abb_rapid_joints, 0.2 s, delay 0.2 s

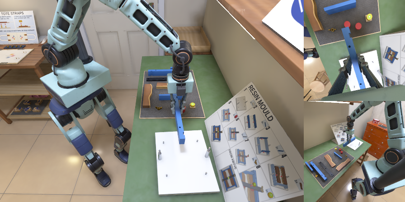R joints -13 37 16 98 -13 46 83, 497 218 148, 1 0 -100, 74 67 1, 20. Torso joints 406. Base. Camera 765 -234 709, -49 52 -70, 76 65 -4
MoveAbsJ [-13.1,37.3,15.9,98.5,-13.3,45.6,83.2], vmax, fine, tool0;
g_MoveTo 20.1;
Set_torso [406.2];
Set_base [0.0,0.0,0.0];

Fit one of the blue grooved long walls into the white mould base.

MoveAbsJ [-2.1,37.1,15.2,98.7,-13.4,45.5,71.2], vmax, fine, tool0;
g_MoveTo 10.0;
